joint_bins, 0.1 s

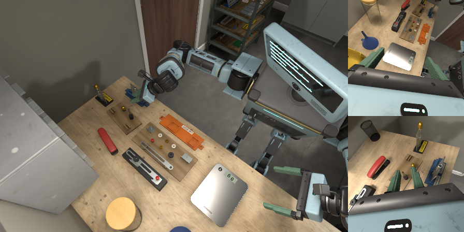R joints 123 93 -76 120 -133 99 77, 438 -613 166, 38 -68 -63, -87 -50 1, 28. L joints 115 21 -36 89 -82 94 -14, 523 37 303, 8 -76 -64, -100 -10 0, 110. Torso joints 371. Base. Camera 813 -126 917, -45 -31 -84, -57 82 0

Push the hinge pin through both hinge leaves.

161 130 97 129 127 128 124 66 128 128 128 128 128 128 128 255 128 128 128 128
